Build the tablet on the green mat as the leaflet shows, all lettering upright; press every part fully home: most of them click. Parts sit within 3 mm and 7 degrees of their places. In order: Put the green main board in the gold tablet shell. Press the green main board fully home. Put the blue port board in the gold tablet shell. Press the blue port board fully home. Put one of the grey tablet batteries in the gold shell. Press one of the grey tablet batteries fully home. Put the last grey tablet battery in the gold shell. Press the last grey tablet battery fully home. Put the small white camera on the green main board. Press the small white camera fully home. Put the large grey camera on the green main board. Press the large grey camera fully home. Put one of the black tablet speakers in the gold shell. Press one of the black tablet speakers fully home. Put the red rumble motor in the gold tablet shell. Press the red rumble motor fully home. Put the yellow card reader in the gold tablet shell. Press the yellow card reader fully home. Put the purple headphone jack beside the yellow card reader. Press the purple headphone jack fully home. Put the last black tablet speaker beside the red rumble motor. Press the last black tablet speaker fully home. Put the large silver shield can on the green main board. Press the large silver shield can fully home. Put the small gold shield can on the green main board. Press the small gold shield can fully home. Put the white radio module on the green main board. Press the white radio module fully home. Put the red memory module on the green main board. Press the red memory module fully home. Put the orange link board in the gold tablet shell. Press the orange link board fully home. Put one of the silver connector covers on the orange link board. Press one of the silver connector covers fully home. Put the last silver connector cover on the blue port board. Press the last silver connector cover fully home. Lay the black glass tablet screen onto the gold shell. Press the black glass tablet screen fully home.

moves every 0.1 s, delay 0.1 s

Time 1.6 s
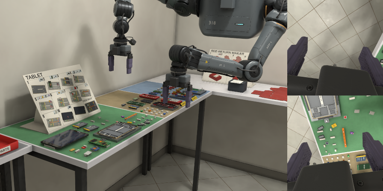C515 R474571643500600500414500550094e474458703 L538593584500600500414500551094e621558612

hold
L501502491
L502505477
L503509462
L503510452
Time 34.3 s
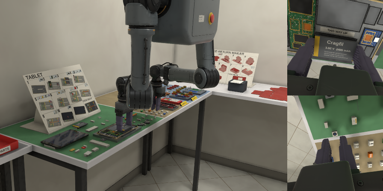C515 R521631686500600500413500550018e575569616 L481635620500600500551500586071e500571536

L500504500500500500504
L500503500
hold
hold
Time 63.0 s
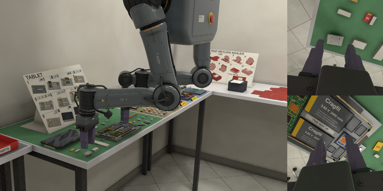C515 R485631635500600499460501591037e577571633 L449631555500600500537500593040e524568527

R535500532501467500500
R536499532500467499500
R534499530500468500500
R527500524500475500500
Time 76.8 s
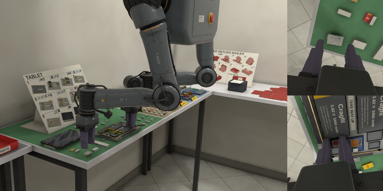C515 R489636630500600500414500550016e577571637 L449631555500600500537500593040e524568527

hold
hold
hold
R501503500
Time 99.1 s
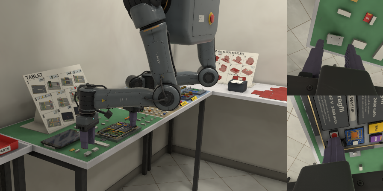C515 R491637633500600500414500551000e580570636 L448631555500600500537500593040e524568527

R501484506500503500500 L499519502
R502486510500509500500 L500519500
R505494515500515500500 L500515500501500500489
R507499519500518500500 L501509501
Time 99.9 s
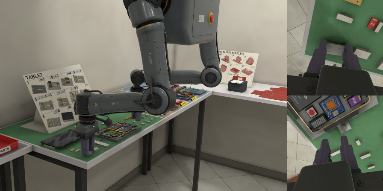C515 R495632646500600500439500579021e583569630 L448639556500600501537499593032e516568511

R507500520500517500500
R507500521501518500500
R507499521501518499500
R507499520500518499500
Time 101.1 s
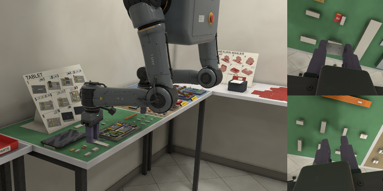C515 R505631674500600499519501598021e580569623 L452631574500600500541500591031e517569523

R506499520500518500500 L510500551500504500500
R506499520500517500500 L511500551500503500500
R507500520501516500500 L510500551501503500500e474503521
R506500516501514500500 L510500551501504500500
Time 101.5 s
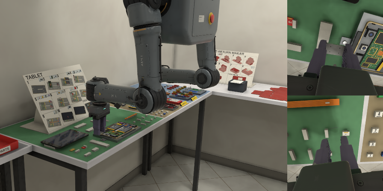C515 R508631683500600500544501590021e576570623 L457631596500600500546500589031e505571529

R503499511500510500500 L510499549500504500500
R502500506 L508501539
R501500501500501499500 L506503528501502500500
L503506514
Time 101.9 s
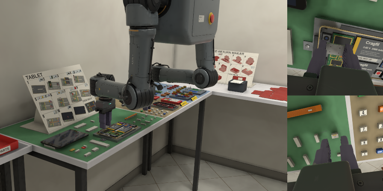C515 R509631686500600500552500585021e575570624 L460632614499600500550500587031e496571538

R500500499500500500500 L501508505
L500506501
hold
L501500500500500499500
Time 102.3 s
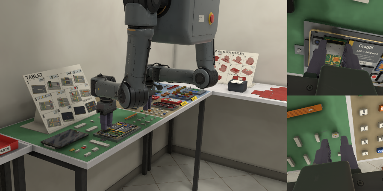C515 R509631686500600500552500585021e575570624 L460634615499600500550500586031e493571538

hold
L500500500
hold
L500503499
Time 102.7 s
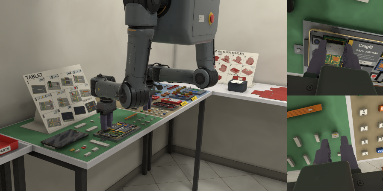C515 R509631686500600500552500585021e575570624 L461634615500600500550500586031e494571538

L500506499
L500506499
L500505500500500500504
hold
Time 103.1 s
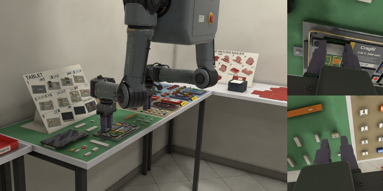C515 R509631686500600500552500585021e575570624 L461637615500600500550500586031e492571537

hold
hold
hold
hold
hold
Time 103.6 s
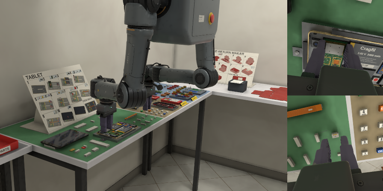C515 R509631686500600500552500585021e575570624 L461637615500600500550500586035e492571537

L500499499
L500498499500500500465
L500498500
hold
hold
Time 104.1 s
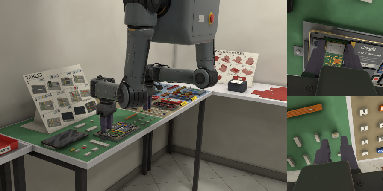C515 R509631686500600500552500585021e575570624 L461636615500600500550500586035e492571537

hold
hold
hold
hold
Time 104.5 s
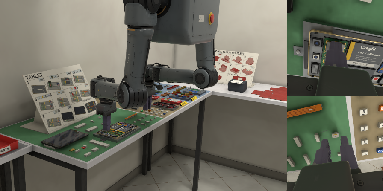C515 R509631686500600500552500585021e575570624 L461636615500600500550500586000e492571537

hold
L500504499
L501508498
L502509497
L503512496
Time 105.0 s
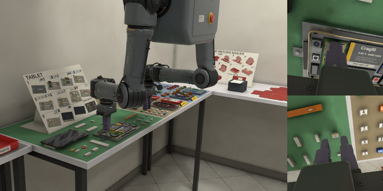C515 R509631686500600500552500585021e575570624 L461637615500600500551500586000e491571536

L504516495
L504519494
hold
hold
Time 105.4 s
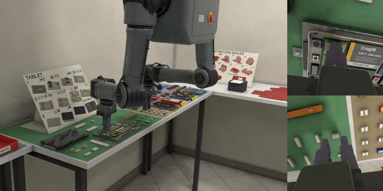C515 R508631686500600500552500585021e575570624 L461637615500600501550499586000e491571536

L505519494
hold
L504517494499500500531
L502508497
L499498498
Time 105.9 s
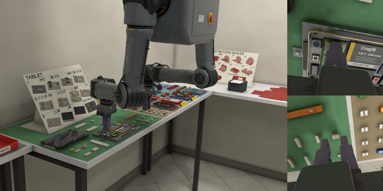C515 R508631686500600500552500585021e575570624 L461637615500600501550499586000e492571536

L492490489
L484484477500499500500
L478489465
L476496458499499500500
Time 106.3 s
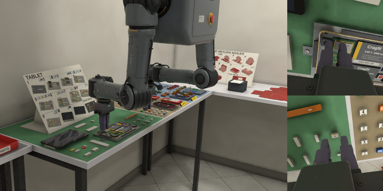C515 R509631686500600500552500585021e575570624 L457633610500600501550499587019e497572536

L474499456
L473499457500499500500e509499496
L473499457e507499500
L473499457500499500500e505500501
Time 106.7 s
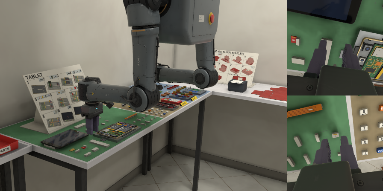C515 R509631686500600500552500585021e575570624 L444631589500600501549499587031e504571533

L474500457499498500500e502500503
L475499459e500501503
L479499468e500501501
L485499477e499501500
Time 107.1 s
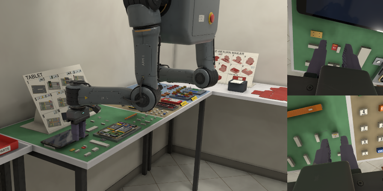C515 R509631686500600500552500585021e575570624 L433631570501600500547500588031e505571535

L493500488e498501499
L498500497
hold
hold
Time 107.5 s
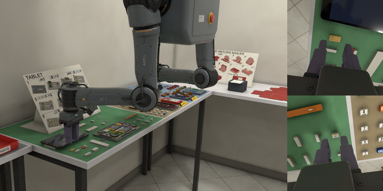C515 R509631686500600500552500585021e575570624 L430631566500600500547500588031e505571535

L499509500500499501500
L499517500
L500518498500500500500
L500516500
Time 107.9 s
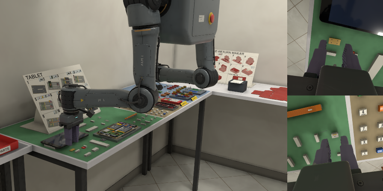C515 R509631686500600500552500585021e575570624 L430636566500600500546501589031e501571526

L500514501
L500511500
L500507500
hold
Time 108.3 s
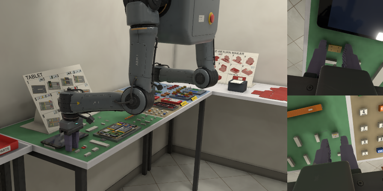C515 R509631686500600500552500585021e575570624 L430641566500600500547500588031e498571521

hold
L500500500500500500490
hold
hold
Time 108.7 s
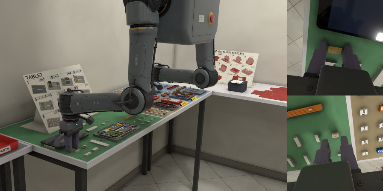C515 R509631686500600500552500585021e575570624 L430641566500600500546500589031e497571520

hold
L500498500
L500491500
L502483502
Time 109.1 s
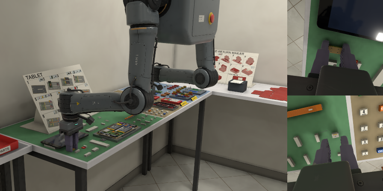C515 R509631686500600500552500585021e575570624 L430640566500600500547500589023e499571522

L510478511
L521479520
L530487529500501500500
L535495534
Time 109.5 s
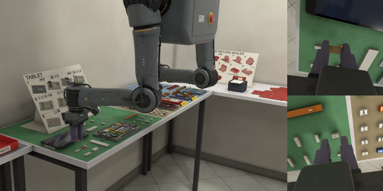C515 R509631686500600500552500585021e575570624 L436632572500600500546500589023e506571531

L536499535500501500500
L537500536500501500500e499500494
L537500537500501500500e496501497
L536500537e494501499
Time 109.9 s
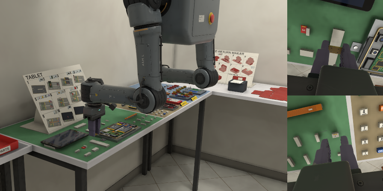C515 R509631686500600500552500585021e575570624 L455631590499600500548500588023e508571527

L537500536500501499500e493500501
L536500535e491500505
L529502529500501500500e491501506
L520503521501501500500e491501504
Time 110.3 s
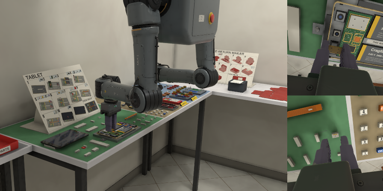C515 R509631686500600500552500585021e575570624 L470631605499600499549501587023e504571528

L511506511
L504508504
L500506500
hold
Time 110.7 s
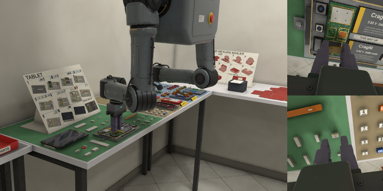C515 R509631686500600500552500585021e575570624 L473634608499600500550500587023e500572528

hold
L500503501500501499500
L500506501
L500506500
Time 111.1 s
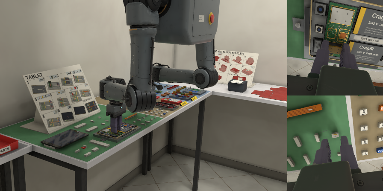C515 R509631686500600500552500585021e575570624 L473635608501600500550500586023e500572528

L500505499500500500504
hold
hold
hold
hold
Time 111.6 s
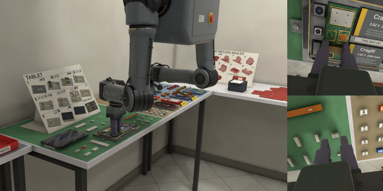C515 R509631686500600500552500585021e575570624 L473637608501600500550499586023e498572528

hold
hold
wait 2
L500499500
L501498500500500500473
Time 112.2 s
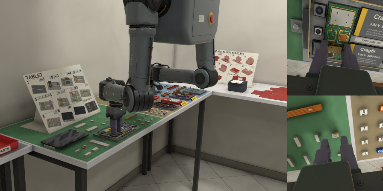C515 R509631686500600500552500585021e575570624 L473637608501600500550500586027e498572528

L501498500
hold
hold
hold
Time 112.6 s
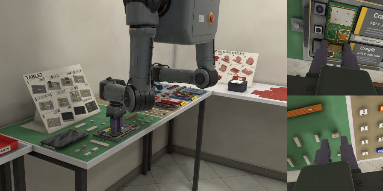C515 R509631686500600500552500585021e575570624 L473636608501600500550500586025e499572528

hold
L500501500
L501505499
L501510498
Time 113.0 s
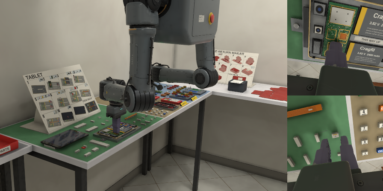C515 R509631686500600500552500585021e575570624 L473636608501600500550499586000e499572528

L502513496
L503517494
L504518494
hold
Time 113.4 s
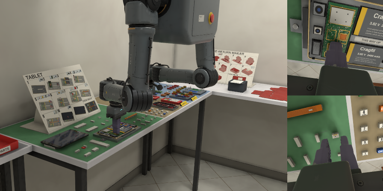C515 R509631686500600500552500585021e575570624 L473637608500600501551499586000e497571526

hold
R502509500500499500500 L502506497498500499523
R501518500 L500496499498501499500
R501519499 L496489496499506500500
